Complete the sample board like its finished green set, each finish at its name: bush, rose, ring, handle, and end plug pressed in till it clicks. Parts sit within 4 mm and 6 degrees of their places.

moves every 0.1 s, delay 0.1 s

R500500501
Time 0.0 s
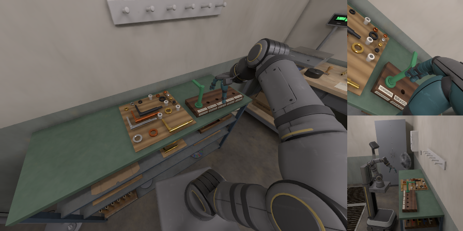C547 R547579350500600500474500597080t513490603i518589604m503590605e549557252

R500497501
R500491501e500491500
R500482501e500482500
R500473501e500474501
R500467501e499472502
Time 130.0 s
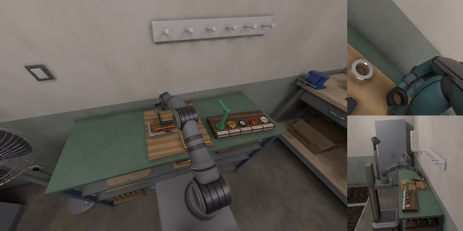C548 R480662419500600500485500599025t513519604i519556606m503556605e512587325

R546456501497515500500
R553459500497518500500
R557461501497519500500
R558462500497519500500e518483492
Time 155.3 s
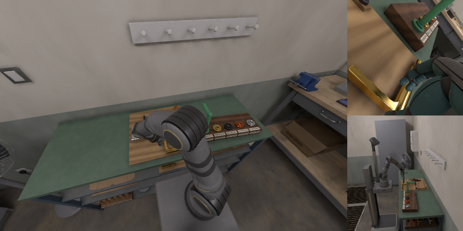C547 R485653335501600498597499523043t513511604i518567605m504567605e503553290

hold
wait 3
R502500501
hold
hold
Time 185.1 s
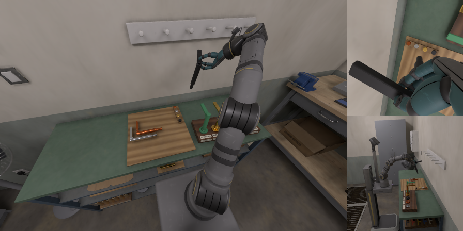C548 R532561394407506537512598514007t512534602i519553606m503555607e542562303

B500455500
B500449500
B499451500
B499459500
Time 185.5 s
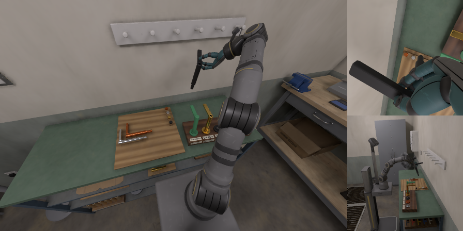C548 R535559390407506535511598514007t512534602i519553606m503554607e543560299

B500472500
hold
hold
hold
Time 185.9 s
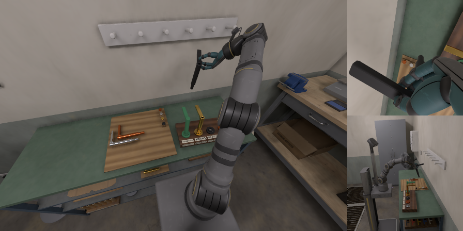C547 R531557393407506536511598514007t512534602i519553606m503554607e541558303

hold
hold
hold
hold
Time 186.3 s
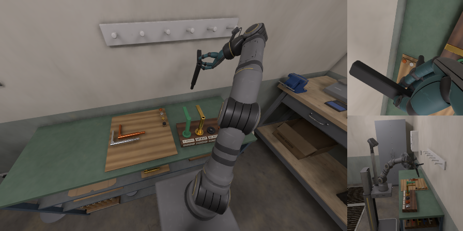C548 R531558386407506536512598514007t512534602i519553606m503554607e542559296

R506501494499502500500
R513504488499505500500
R522508480498508499500
R528511474497510499500
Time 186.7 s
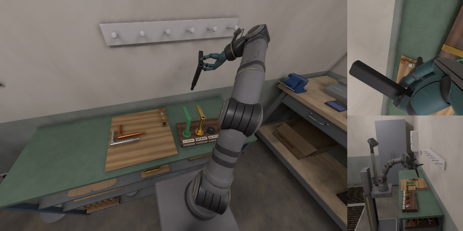C548 R533560384408506539512598513007t512534602i519553606m503554607e542558294

R532515470496512499500
R534519469495513499500
R531521472496513499500
R526521477496511499500
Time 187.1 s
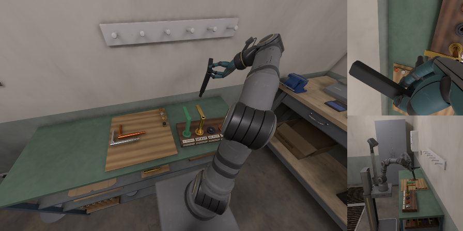C548 R544565375414509551514599507007t512534602i519553606m503554607e539553283

R520519483
R516517488497501499500
R514519491496495499500
R515523492496490499500
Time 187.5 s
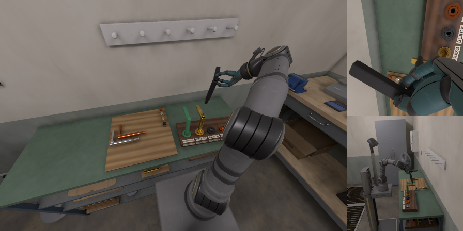C548 R551572370418512556516599503007t512534602i519553606m503554607e538551278

R517531493495486499500
R518539493495483498500
R518547494494480498500
R517552496493479498500
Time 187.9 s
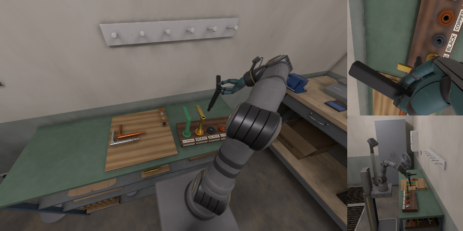C548 R556583367411516542517598500007t512534602i519553606m503554607e542553283

R515551497494480499500
R513548498494482499500
R509542498496486499500
R506537499497491499500
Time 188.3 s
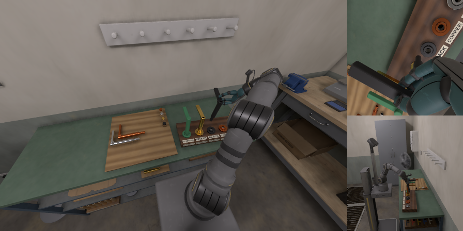C548 R561600365404519519519598497007t512534602i519553606m503555607e549560294

R502529499
R501522499
R499512499
R500506499
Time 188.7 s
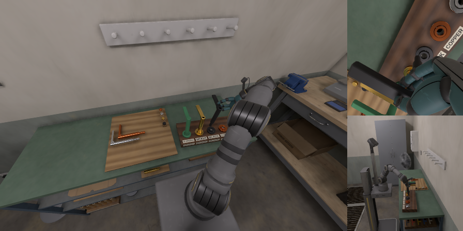C548 R562610365403520514520598497007t512534602i519553606m503555607e551563298

hold
R500499500
hold
hold
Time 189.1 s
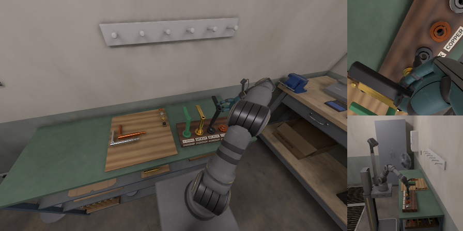C548 R562612365403520514520598497007t512534602i519553606m503555607e551563298

hold
R500499500498498499500
R499500500497497498500
R499501501495496497500
R499501501495496497500
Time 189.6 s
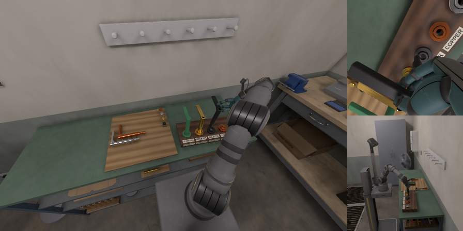C548 R562612365403522512521598495007t512534602i519553606m503555607e551564299

R499501501495496497500
R499501501495496497500
R499501501495496497500
R499501500495496497500
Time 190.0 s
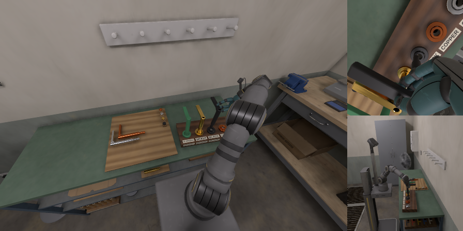C548 R562613365403525506525596491007t512535602i519553606m503555607e551566301

hold
hold
hold
hold
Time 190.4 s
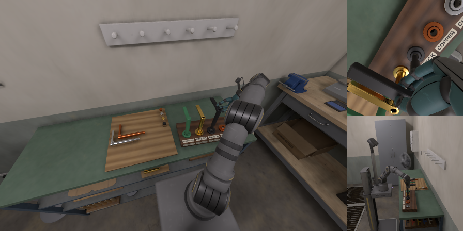C548 R562614365404528502528595488007t512535602i519553606m503555607e551567302

R500499500498501499500
R500499501497502499500
R500500500
R500502500498501499500t506517492i498486495
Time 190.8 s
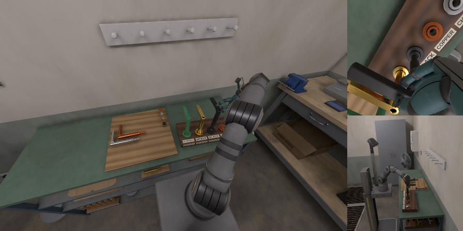C548 R561614365404529502528595486007t511535602i519553606m503555607e551567303

R500504500t507517492m500490496
R500505500t508516492
R500505500i499486495
R500504499t508516493m501490496
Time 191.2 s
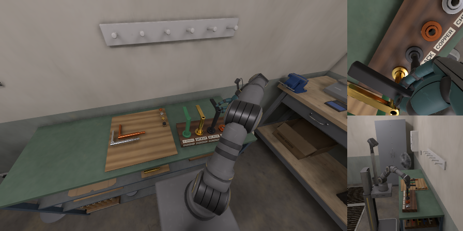C548 R562615365404529503529595485007t513535602i518554607m502555607e551567303

Ri499488496
hold
hold
R500497500
R500493500
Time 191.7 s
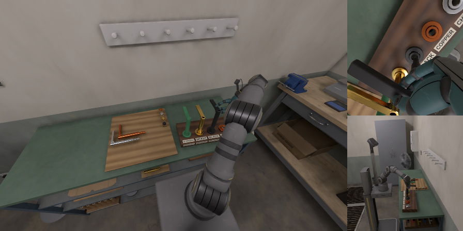C548 R562616365404529503529595485007t515534603i519553606m503554607e551567303

R500490500
R500488500
hold
R500494500
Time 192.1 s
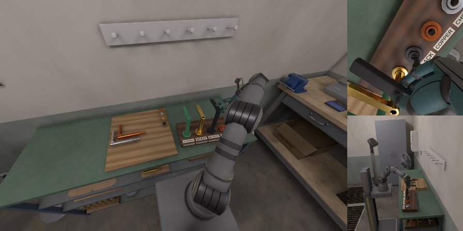C548 R562614365404530503529595485007t515536602i519555607m503556607e551567303

hold
hold
hold
R499499499502499499500
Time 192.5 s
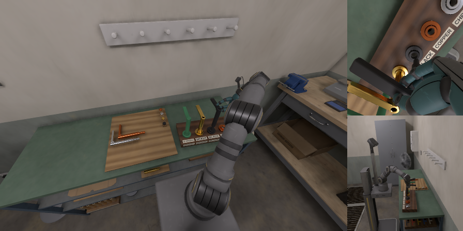C548 R562613365404530503529595485007t515536602i519555607m503556607e551567303

R499499499504498499500
R499499498506498498500
R499498498507497498500
R500499498507497498500
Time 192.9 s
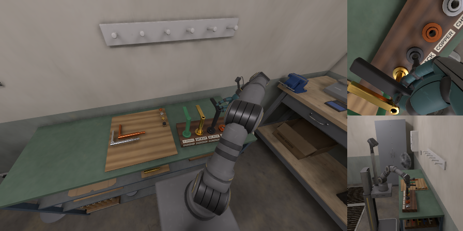C548 R561613365405530502530595489007t515536602i519555607m503556607e551566302

R499498498507497498500
R500499499
hold
hold
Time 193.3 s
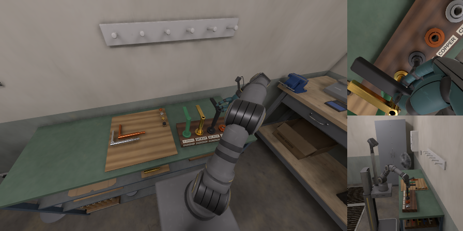C548 R561613364405532502532595497007t516536602i519556607m503556607e549564300

hold
R500498500501500499500
R500498499502501498500
R500500499
